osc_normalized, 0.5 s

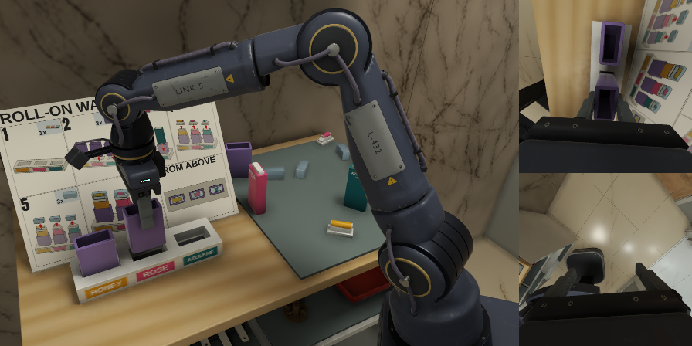R 434 -295 256, 0 0 -100, 0 -100 0, 110. L 41 674 120, 0 0 -100, 70 71 0, 36. Base. Camera -472 318 595, 81 23 -54, 29 -96 3

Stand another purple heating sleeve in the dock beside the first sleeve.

[0.000, 0.000, 0.000, 0.000, 0.000, 0.000, -1.00, 0.007, 0.008, -0.102, 0.001, 0.001, -0.014, 1.00, 0.000, 0.000, 0.000]
